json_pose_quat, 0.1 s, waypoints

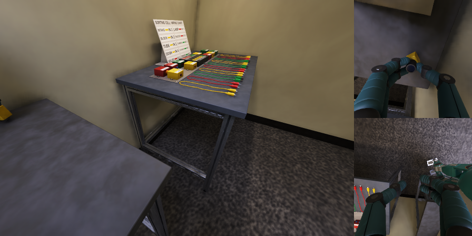R 327 -327 275, 0 -1 -100, -95 31 0, 28, tips 0 -23 146, 12 22 147, -12 22 147. L 480 524 67, -2 -5 -100, 38 92 -5, 10, tips 0 13 144, 12 -14 146, -12 -14 146. Base. Head 0 38. Camera 195 0 234, 79 0 -61, 0 -100 0
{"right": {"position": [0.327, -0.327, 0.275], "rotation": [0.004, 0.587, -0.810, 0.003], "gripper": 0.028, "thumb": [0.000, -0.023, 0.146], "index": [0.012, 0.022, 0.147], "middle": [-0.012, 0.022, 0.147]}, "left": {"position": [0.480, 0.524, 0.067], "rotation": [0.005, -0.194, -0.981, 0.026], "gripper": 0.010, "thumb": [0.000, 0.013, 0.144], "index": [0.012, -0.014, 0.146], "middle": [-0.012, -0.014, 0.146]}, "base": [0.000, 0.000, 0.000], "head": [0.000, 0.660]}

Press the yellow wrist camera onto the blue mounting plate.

{"right": {"position": [0.326, -0.327, 0.275], "rotation": [0.005, 0.586, -0.810, 0.004], "thumb": [0.000, -0.022, 0.146], "middle": [-0.012, 0.021, 0.146]}, "left": {"position": [0.480, 0.524, 0.080], "rotation": [0.005, -0.188, -0.982, 0.025], "gripper": 0.000, "thumb": [0.000, -0.013, 0.130], "index": [0.012, 0.008, 0.136], "middle": [-0.012, 0.007, 0.136]}, "base": [-0.001, 0.000, 0.000], "head": [0.016, 0.658]}
